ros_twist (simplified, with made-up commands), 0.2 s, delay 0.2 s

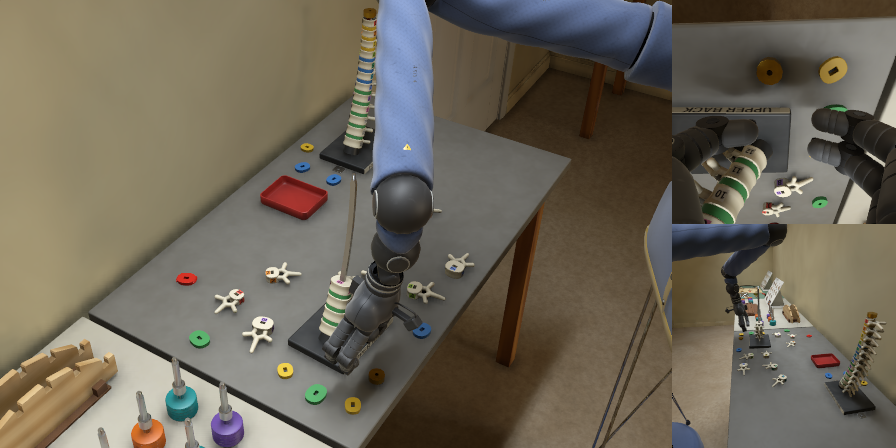R 669 57 73, 22 -7 -97, 52 85 5, 45, tips 0 -34 158, 15 33 160, -15 33 160. Base. Camera 597 1093 1183, 8 -78 -62, -99 -11 0

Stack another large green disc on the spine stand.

twist: {linear: {x: 0.107, y: 0.104, z: -0.037}, angular: {x: 0.10, y: 0.12, z: -0.81}}
gripper: {position: 0.045}
thumb: {thumb_x: 0.000, thumb_y: 0.000, thumb_z: 0.000}
index: {index_x: 0.000, index_y: 0.000, index_z: 0.000}
middle: {middle_x: 0.000, middle_y: 0.000, middle_z: 0.000}
cmd_vel: {linear: {x: 0.000, y: 0.000}, angular: {z: 0.00}}
